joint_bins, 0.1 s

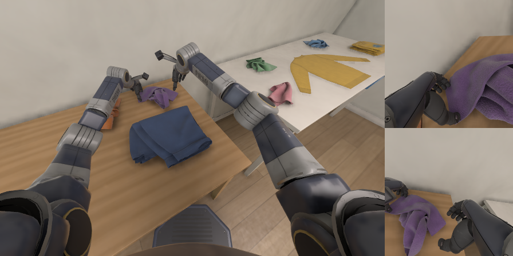R joints -8 86 -63 34 52 -60 43, 716 94 917, 3 28 -96, 100 6 5, 59, tips 15 10 124, 21 84 125, 4 84 125, -13 84 122, -28 87 110. L joints 26 71 -52 40 38 -58 19, 751 315 819, 8 -2 -100, -98 -20 -7, 66, tips 15 -6 125, 21 -87 125, 4 -88 125, -13 -85 122, -27 -86 109. Torso joints 453. Base. Head 0 52. Camera 109 1 1307, 62 0 -79, 0 -100 0

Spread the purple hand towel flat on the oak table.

128 128 128 128 128 128 128 158 128 128 128 128 128 128 128 128 128 128 128 128 128 128 128 128 128 128 128 128 128 128 154 128 128 128 128 128 128 128 128 128 128 129 128 127 129 128 128 128 128 128 128 128
